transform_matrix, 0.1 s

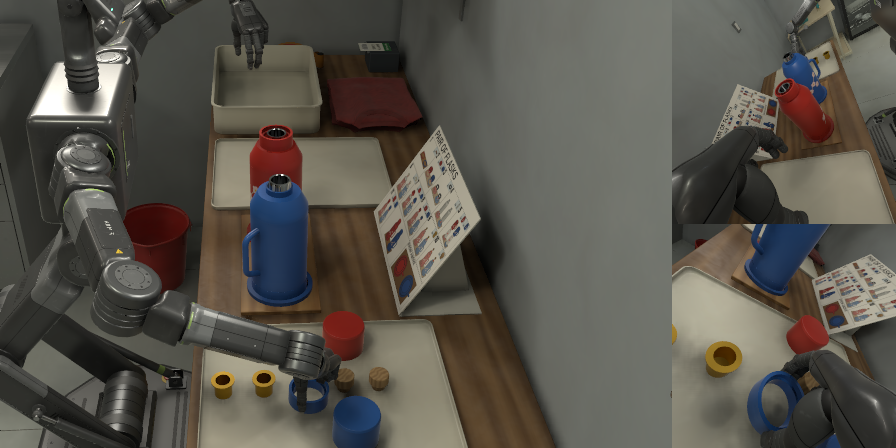R 437 -456 51, 0 0 -100, 35 94 0, 70, tips 16 6 125, 24 90 126, 6 91 125, -10 41 58, -22 41 52. L 325 404 371, 0 0 -100, -43 90 0, 76, tips 15 -1 124, 24 -92 125, 7 -93 125, -10 -40 65, -21 -39 60. Base. Camera 341 -1526 1181, 10 82 -57, 99 -10 4
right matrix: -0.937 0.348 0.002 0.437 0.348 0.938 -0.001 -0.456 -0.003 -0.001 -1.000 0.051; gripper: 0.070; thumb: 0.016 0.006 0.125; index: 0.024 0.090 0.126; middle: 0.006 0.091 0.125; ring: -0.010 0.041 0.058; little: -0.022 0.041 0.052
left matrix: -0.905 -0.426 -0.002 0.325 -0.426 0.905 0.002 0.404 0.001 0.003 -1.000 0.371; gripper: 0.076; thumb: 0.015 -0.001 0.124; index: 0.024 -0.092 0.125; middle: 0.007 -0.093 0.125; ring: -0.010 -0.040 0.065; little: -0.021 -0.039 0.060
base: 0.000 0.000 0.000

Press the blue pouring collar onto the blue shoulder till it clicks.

right matrix: -0.921 0.390 -0.008 0.434 0.390 0.921 -0.010 -0.425 0.004 -0.013 -1.000 0.092; gripper: 0.055; thumb: 0.017 0.037 0.121; index: 0.023 0.074 0.126; middle: 0.006 0.074 0.123; ring: -0.010 0.041 0.057; little: -0.022 0.042 0.051
left matrix: -0.905 -0.426 -0.001 0.325 -0.426 0.905 0.001 0.404 0.001 0.001 -1.000 0.371; thumb: 0.014 -0.001 0.124; middle: 0.006 -0.093 0.125; little: -0.022 -0.039 0.060
